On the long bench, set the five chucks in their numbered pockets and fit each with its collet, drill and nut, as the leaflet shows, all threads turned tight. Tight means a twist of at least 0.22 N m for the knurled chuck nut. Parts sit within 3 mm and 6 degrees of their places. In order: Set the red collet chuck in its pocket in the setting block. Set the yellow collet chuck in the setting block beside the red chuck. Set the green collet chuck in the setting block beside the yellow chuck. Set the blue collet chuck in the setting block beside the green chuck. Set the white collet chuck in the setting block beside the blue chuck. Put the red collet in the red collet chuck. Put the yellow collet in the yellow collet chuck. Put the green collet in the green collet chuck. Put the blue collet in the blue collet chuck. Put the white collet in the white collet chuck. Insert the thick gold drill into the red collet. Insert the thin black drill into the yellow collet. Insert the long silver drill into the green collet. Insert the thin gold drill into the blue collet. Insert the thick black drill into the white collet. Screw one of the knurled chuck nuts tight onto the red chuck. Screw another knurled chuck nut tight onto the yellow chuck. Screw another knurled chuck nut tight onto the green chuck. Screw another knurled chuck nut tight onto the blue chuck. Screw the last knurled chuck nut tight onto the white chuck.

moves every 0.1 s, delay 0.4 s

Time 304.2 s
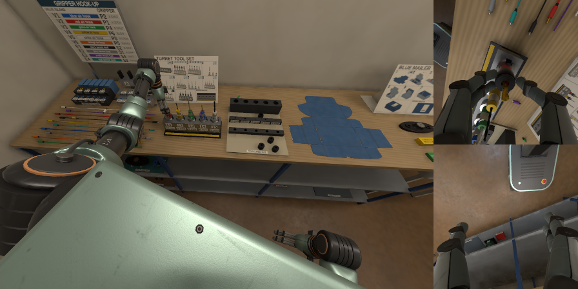C557 R575673245500600501409500542126t500425646i512574647m488574647e551618169 L426643404500600500463500593033t500527645i512478647m488475647e424593325 E524557

L500499499500443500500
L501499498500442500500
L501499498500442500500i500501500
L500499499500443500500
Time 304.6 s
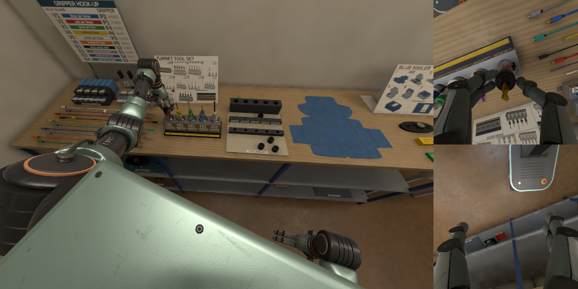C557 R575673245500600501409500542126t500425646i512574647m488574647e551618169 L426643404500600500407500536033t500526644i512477646m488475647e424594325 E524557

L500498499500442500500
L501498499500443500500
L501498499500442500500
L500499499500443500500
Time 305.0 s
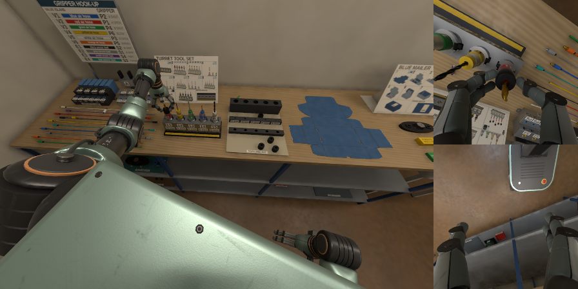C557 R575673245500600501409500542126t500425646i512574647m488574647e551618169 L427643404500600500411500455033t500526645i512478646m488475647e424594324 E524557

L500499499500443500500
L500499499500442500500
L500498499500442500500t500498499
L500498499500443500500
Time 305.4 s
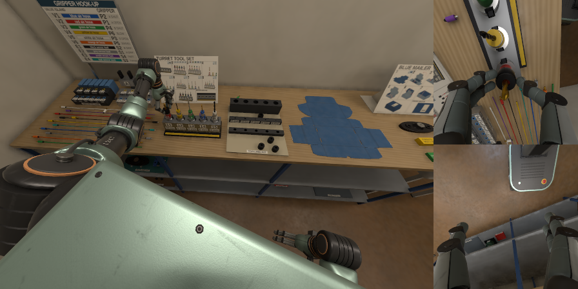C557 R575673245500600501409500542126t500425646i512574647m488574647e551618169 L427643404500600500472500404033t500526645i512478646m488475647e424593325 E524557

L500498499500443500500
L500498500501442500500
L500499500501441500500
L499499499500442500500
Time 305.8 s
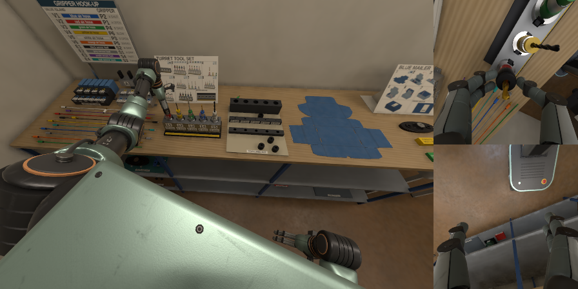C557 R575673245500600501409500542126t500425646i512574647m488574647e551618169 L427643404500600500552500415033t500526644i512478646m488475647e424593325 E524557

L499499498499443500500
L499498499500442500500t500498500
L500499499500442500500
L500499498500444500500
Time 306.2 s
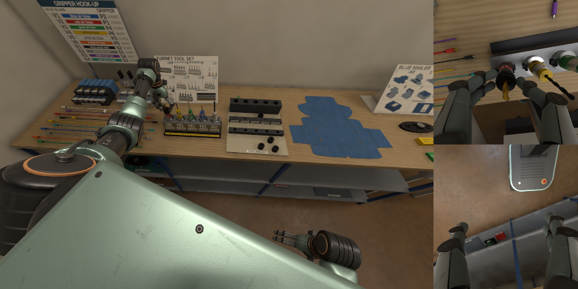C557 R575673245500600501409500542126t500425646i512574647m488574647e551618169 L427643404500600500598500482032t500526644i512478646m488475647e424593325 E524557

L500499498500443500500
L500498498500446500500
L500498498500466500500
hold
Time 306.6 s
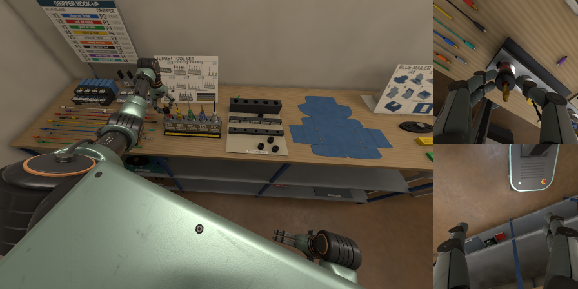C557 R575673245500600501409500542126t500425646i512574647m488574647e551618169 L426643404500600500580500560032t500525644i512478646m488475647e424593325 E524557

hold
hold
L500499498500500500500t500502501i500498501m500505500
Lt500503501
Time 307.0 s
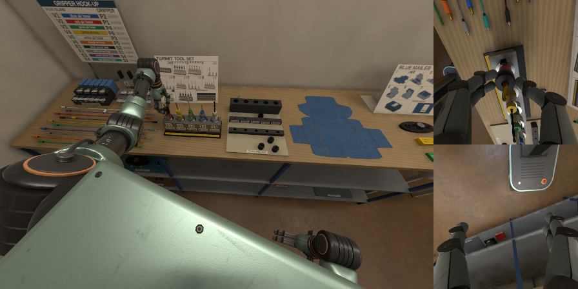C557 R575673245500600501409500542126t500425646i512574647m488574647e551618169 L426643404500600500530500595031t500525644i512478646m488475647e424593325 E524557

Lm500505500
Lt500496499i500503499m500503499
Lt500488497i500509497m500508497
Lt500483495i500513496m500512496
L501499499500512500500t500490497i500506498m500508497
L501498499500534500500t500489497i500508498m500511497
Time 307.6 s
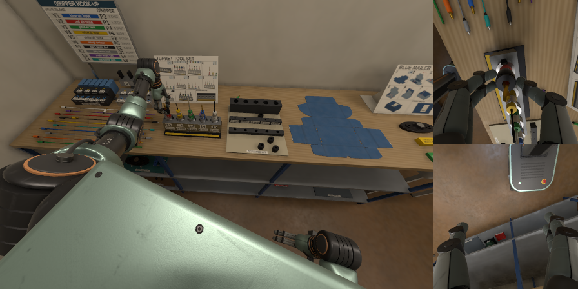C557 R575673245500600501409500542126t500425646i512574647m488574647e551618169 L426643404500600500530500595033t500527645i512477647m488477647e423593325 E524557

L501498499500551500500t500486495i500510497m500513495
L501499499500557500500t500485495i500511497
L501499499501558500500t500483494i500512496m500515495
L501498498501557500500t500481493i500514496m500517495
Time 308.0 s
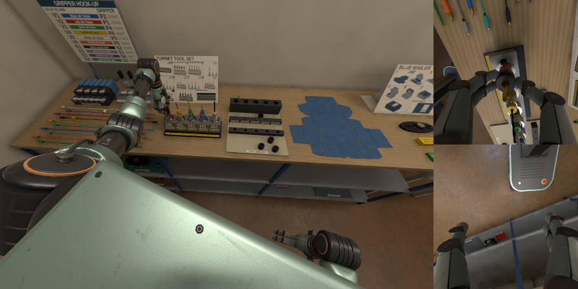C557 R575673245500600501409500542126t500425646i512574647m488574647e551618169 L426643404500600500536500593027t500524645i512480645m488478646e424593325 E524557

L500498498500558500500t500484495i500512497m500515496
L500499498500557500500t500481493i500513496m500516495
L500499498500557500500t500482494i500512496m500515495
L500499498501557500500t500483494i500511496m500514495
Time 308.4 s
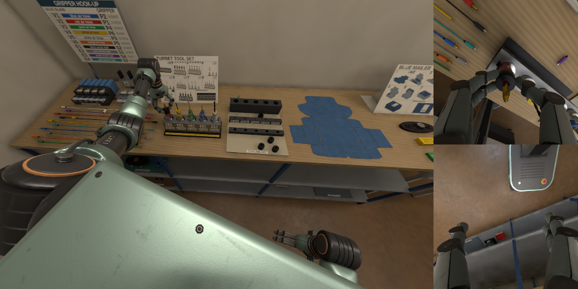C557 R575673245500600501409500542126t500425646i512574647m488574647e551618169 L426643404500600500591500542027t500524645i512481645m488479646e424593325 E524557

L500499498501558500500t500482493i500512496m500515495
L500499498500558500500t500483494i500511496m500514495
L499499498500557500500t500480493i500513496m500516495
L500499498500558500500t500478491i500515494m500518493
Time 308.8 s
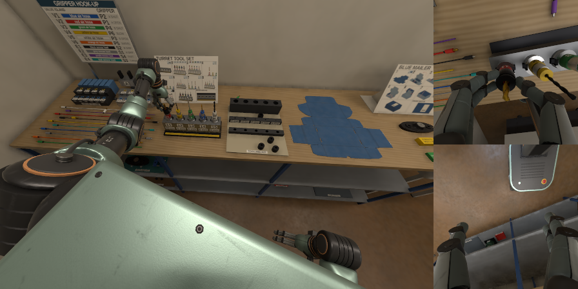C557 R575673245500600501409500542126t500425646i512574647m488574647e551618169 L426643404500600500592500461026t500524645i512481646m488479646e424593325 E524557

L499499498500559500500t500480493i500513496m500516495
L499499499500558500500t500478492i500515495m500518494
L499499499501556500500t500476490i500517494m500520493
L499499499501557500500
